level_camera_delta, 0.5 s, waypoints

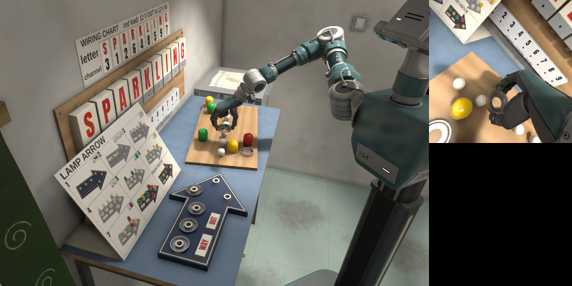R 61 661 1122, -1 100 0, -100 -1 0, 47, tips 15 15 124, 24 76 126, 6 77 126, -10 42 56, -22 42 51. Base. Camera 758, 2 55 83, 100 -3 0

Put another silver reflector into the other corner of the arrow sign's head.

R500499341499432501485t501521496i499490498m500489497r500500500l500500500
